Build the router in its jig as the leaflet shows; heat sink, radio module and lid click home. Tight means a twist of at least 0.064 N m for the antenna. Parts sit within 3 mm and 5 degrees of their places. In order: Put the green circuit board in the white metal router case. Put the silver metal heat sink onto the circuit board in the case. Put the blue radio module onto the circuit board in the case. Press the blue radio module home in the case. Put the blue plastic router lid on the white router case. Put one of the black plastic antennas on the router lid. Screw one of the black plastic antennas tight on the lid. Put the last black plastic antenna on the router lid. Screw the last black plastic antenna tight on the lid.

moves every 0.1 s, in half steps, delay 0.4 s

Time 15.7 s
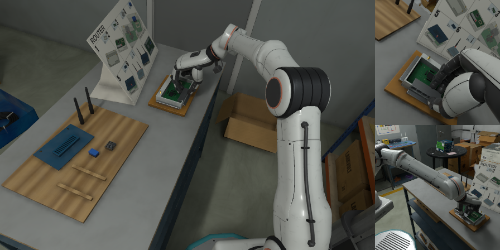C548 R514669457499600500405499532017t522547676i533585678m509585677r486560580l469560572e562576353

R502508498
hold
R500498498
hold
hold
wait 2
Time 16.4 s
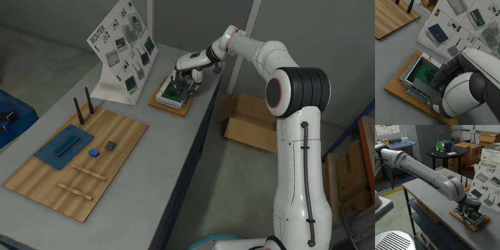C548 R514670457499600500405499532017t522547676i533585678m509585677r486560580l469560572e562577353

hold
Rt500509498i500495499m500496499
Rt501500500i500499500m500499500
Rt500499500i500501500m500501500
Rt500499500i499502500m500502500
Rt500498500i500502500
Rt500498500i500503500m500503500
Rt500492500i500511500m500508500r500500504l501497503
Rt500493500i500512499m500508500r500498505l500498504
Ri500511499r500496506l501497508
Rt500499500i501503500r500498508l500499505
Ri501499501m500501500
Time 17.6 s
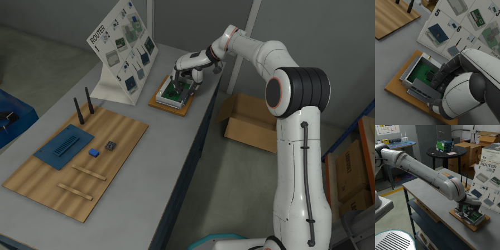C548 R514670457499600500405499532024t522543677i533588678m509589678r486560580l469560573e561577353

Ri500497501r500501505l501500502
Ri500497500r500500503l501500502
Ri500497500r500500503l501500502
Rl500500502
Ri500499500
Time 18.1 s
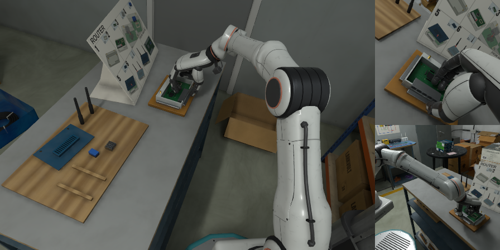C548 R514670457499600500405499532039t521537677i534599678m509596678r486557590l469556580e562577353

R500488498l501499502
R502472498
R502464498i500501500
R500466498
R498476498
R500488498
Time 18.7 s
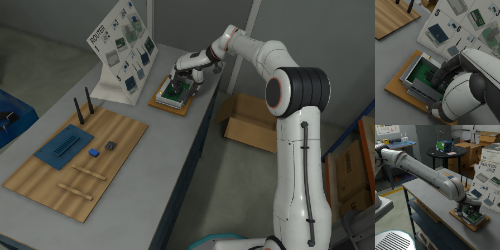C548 R514668457499600500405499532038t521537677i534595678m509596678r486557594l470555584e562576352

hold
hold
R500498498
hold
hold
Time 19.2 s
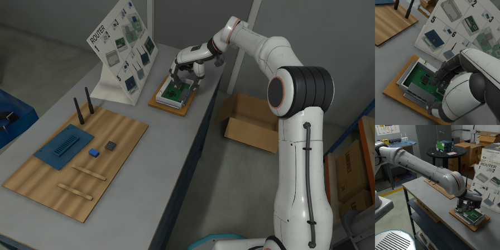C548 R514662457499600500405499532038t521537677i534596678m509596678r486557594l470555585e562575351

R499496496
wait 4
Rt499494501i499508502m499495497
Rt499479503i496525503m498477480
Rt500466502i494536501m499466453
Rt501457497i494539496m501474439
Rt501468496i492524496m502491454
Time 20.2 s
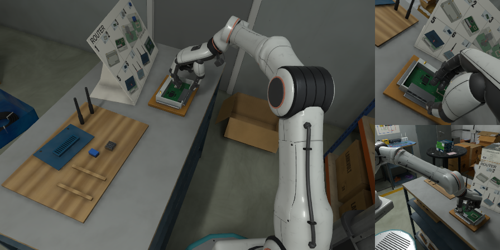C548 R514662457499600500405499532038t521537677i534596678m509596678r486557594l470555585e562575351

Ri494514496m501499481
Rm500501493
hold
R497496496500502500500t500508501i499499500
R492486489500508500500t500514502i500494500
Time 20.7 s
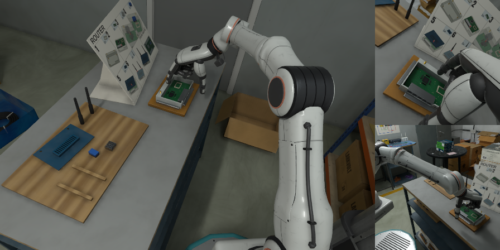C548 R514662457499600500405499532095t522487676i524646677m509561610r486557594l470555585e562575351

R481476477500514500500t500517501i500492499
R470476461500522500500t500514500i500492499
R461486451500528500500t500512500i500491499
R456492444500534500500t500512500i500488500
R453496442500536500500t500513500i500487500
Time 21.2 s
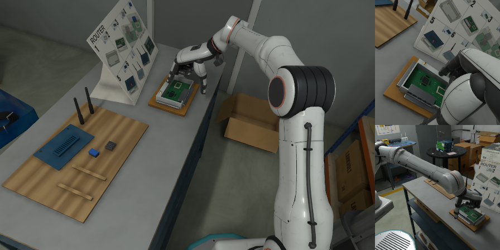C548 R513660456499600500407499536083t522496677i522637679m509562606r486557594l470555585e561571348

R451496441502536500500t500511500i500487500
R451498439502534498500t500510500i500488500
R453498442500532498500t500509500i500488500
R456498446500532498500t500509500i500488500
R461498449500530500500t500509500i500489500
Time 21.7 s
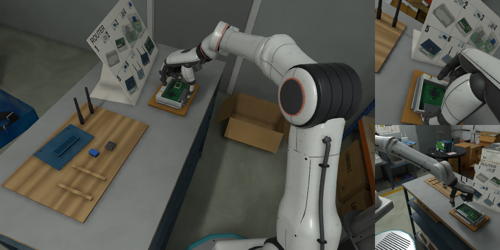C548 R502658442498600499422499562052t522517677i522619678m509562606r486557594l470555585e558559329

R462498453500528500500t500508500i500496500
R462498455500526498500t500503500i500496500
R462498453500526498500t500499500i500499500
R466498454500526500500t500503499i500494499m500500499r500500499l500500499
R464498452500528500500t499500500i499500500m500501500l500501500
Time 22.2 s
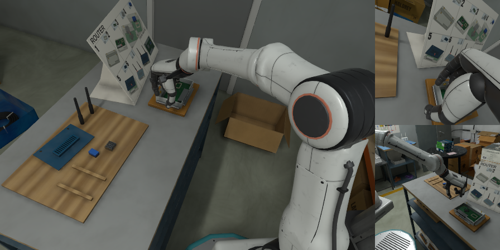C548 R490658428498600500444499583029t522531677i522601678m509562606r486557594l470555585e556554316

R459500449500530498500t500506499i500495499m500500499r500500498l500500499
R454500446500534498500t500501500i499501500m500500501r500500501l500500501
R454502444498536498500t500503500i500496500m500500499r500501500l501500500
R453506442498536498500t500507499i500492499m500500496r500501496l501501497
R453512440500536498500t500501500i500499500m500501500r500500499l501500500
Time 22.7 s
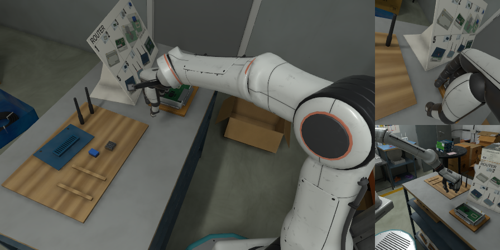C548 R480658415499600500467499594025t521534676i522598678m509562605r486557593l470556584e554552309

R451518439500536498500t500497501i499504501m500500502r500499501
R451526439498538500500i499506501r500500503
R453530442498536500500l500500501
R459530447498532498500m500500501
R464526454496528499500t500499500
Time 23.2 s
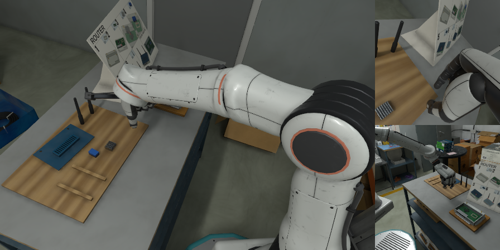C548 R467659400499600501500499600017t521539676i522594677m509562603r486557592l470556583e546554307

R474520464496522499500
R485512477498514498500
R493504487
hold
hold
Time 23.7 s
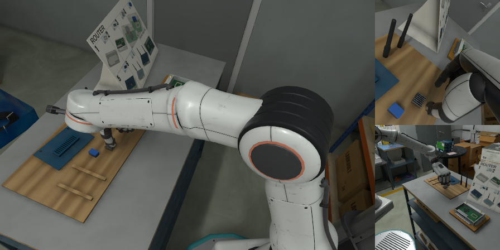C548 R456666386499600501530499595024t521535677i521598678m509562606r486557594l470555585e533559308

hold
hold
hold
R502500502
hold
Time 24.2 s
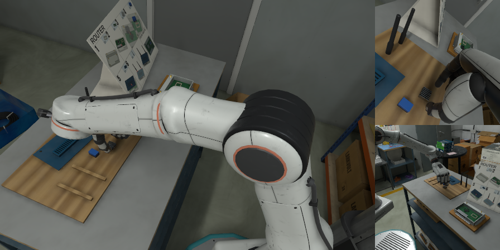C548 R454667384500600501534499594024t521535677i521598678m509562606r486557594l470555585e531560308

hold
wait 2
R498500500
R494502501500502502500
R492504502
R493502504498502500500
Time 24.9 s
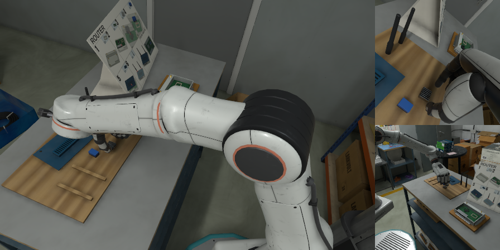C548 R454668384500600500534499594024t521535677i521598678m509562606r486557594l470555585e531560308

R493504504
R495506503500502500500
R496508501
R498508500
R500510498
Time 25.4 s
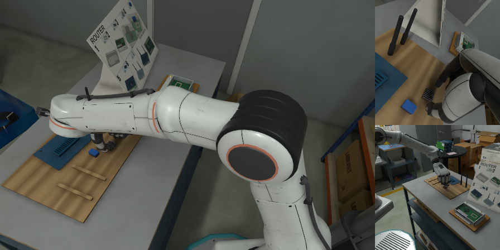C548 R452669385500600499536501593024t521535677i521598678m509562606r486557594l470555585e529561310

R502508498
R502508500
R502508500
R502506500
R502504500
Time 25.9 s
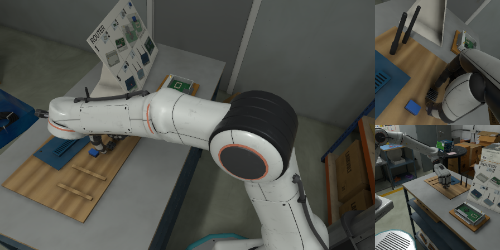C548 R451672385500600500536500593024t521535677i521598678m509562606r486557594l470555585e527563310

R502504500
R502506498
R502498498
hold
hold
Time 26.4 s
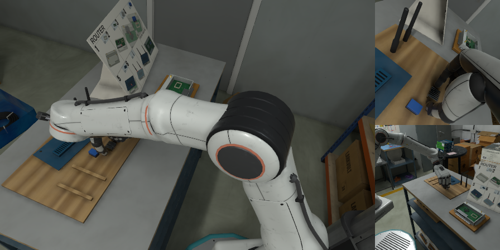C548 R451674386500600500536500593024t521535677i521598678m509562606r486557594l470555585e527563311

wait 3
Rt500506500i500494500
hold
Ri500494500
R502498500t500505500i500494500
Rt500504500i500494500
Rt500504500i501493500
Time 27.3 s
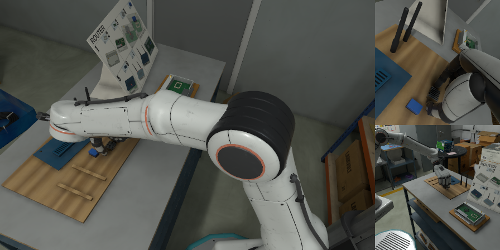C548 R451674385500600500536500593020t521538677i521596678m509562606r486557594l470555585e527563311

Rt500503499i501494499
Rt501515496i502484495m500500497r500500497l500500497
Rt502527491i504474490m500499495r500500496l501500496
Rt503532489i505470488r500500496
Ri505472489m500500495r500500496l501501496
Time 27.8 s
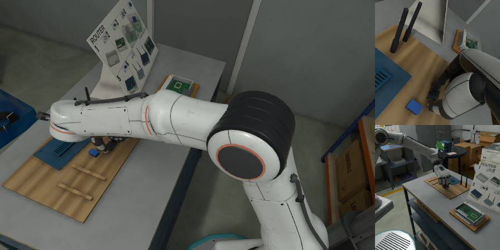C548 R451673386500600500536500593011t521543677i522589679m509562606r486557594l470555585e527563311

Rt503532489i505470489m500500495r500500496
Rr500500496l501501497
Rm500500496r500501496l500501497
Rm500500496r499501496l500501497
hold
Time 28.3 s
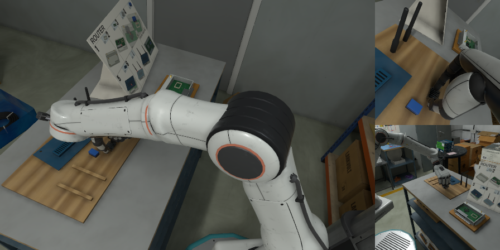C548 R451674385500600500536500593009t521544677i522587678m509561599r486557588l470556579e527563311

Rt504532489m500500496r499501496l500501497
R502488500
R502470500m500501497r500502498l500501498
R517456505
R546452517m500502498r500502499
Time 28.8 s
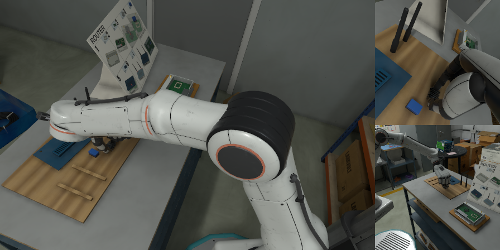C548 R451674385500600500536500593009t521544677i522587678m509561593r486558583l470558575e527563311

R572456530
R586458540
R588464549500498500500
R580472563
R568482574
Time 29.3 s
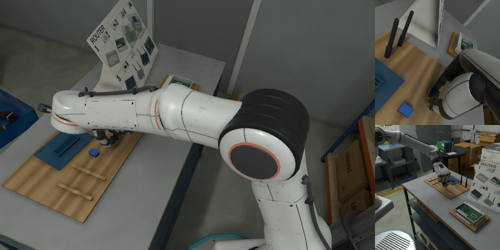C548 R457665388500600500536500593009t521545677i522587678m510563589r486560580l469559573e535558309

R558490586
R552494594
R548498594502498498500
R548498594
R548498596
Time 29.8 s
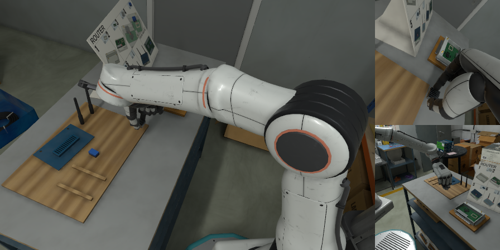C548 R479657407499600499535501594010t521545677i522587678m510564589r486560580l469559572e545555311

R548498596
R546498595504498501500
R543500591
R539504582
R527510564
